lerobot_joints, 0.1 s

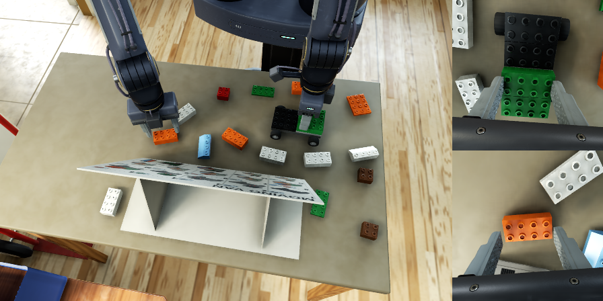R joints 12 56 16 94 -53 43 12, 500 -179 46, 0 0 -100, -48 88 0, 62. L joints -34 49 -35 124 22 17 83, 362 161 72, 0 0 -100, -99 -10 0, 57. Torso joints 527. Base. Camera 853 164 773, -42 -20 -88, -34 94 -5
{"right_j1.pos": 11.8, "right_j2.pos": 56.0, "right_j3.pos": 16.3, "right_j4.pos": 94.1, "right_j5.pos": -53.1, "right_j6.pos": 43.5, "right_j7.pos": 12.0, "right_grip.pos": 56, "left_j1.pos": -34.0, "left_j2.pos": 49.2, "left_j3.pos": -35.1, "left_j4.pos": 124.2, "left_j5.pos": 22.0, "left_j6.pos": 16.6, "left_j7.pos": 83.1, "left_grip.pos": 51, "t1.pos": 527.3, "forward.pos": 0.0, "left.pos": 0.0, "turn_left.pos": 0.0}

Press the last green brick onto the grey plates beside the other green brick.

{"right_j1.pos": 11.8, "right_j2.pos": 56.0, "right_j3.pos": 16.3, "right_j4.pos": 94.1, "right_j5.pos": -53.1, "right_j6.pos": 43.4, "right_j7.pos": 12.0, "right_grip.pos": 56, "left_j1.pos": -34.0, "left_j2.pos": 49.2, "left_j3.pos": -35.2, "left_j4.pos": 124.2, "left_j5.pos": 22.0, "left_j6.pos": 16.7, "left_j7.pos": 83.1, "left_grip.pos": 65, "t1.pos": 527.4, "forward.pos": -0.1, "left.pos": 0.0, "turn_left.pos": 0.0}
